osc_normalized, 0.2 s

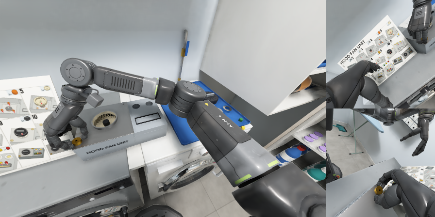R 419 159 112, 0 -1 -100, -46 89 0, 26, tips 15 26 125, 24 67 125, 7 67 125, -10 42 64, -22 41 58. L 332 422 204, 0 0 -100, -100 9 0, 96, tips 15 12 123, 21 -106 124, 4 -106 125, -13 -107 122, -28 -104 102. Base. Head -20 35. Camera 143 -27 444, 69 -28 -67, -34 -94 5

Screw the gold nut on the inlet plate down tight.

[-0.003, 0.001, -0.001, -0.001, 0.004, 0.632, 0.47, 0.000, 0.000, 0.000, 0.000, 0.000, 0.000, 0.000, 0.000, 0.000, 0.000, -0.006, 0.001, 0.001, -0.003, 0.006, 0.000, 0.000, 0.000, 0.000, 0.000, 0.000, -1.00, 0.000, 0.000, 0.000, 0.000, 0.000, 0.000, 0.000, 0.000, 0.000, 0.000, 0.000, 0.000, 0.000, 0.000, 0.000, 0.000, 0.000, 0.000, 0.000, 0.000]
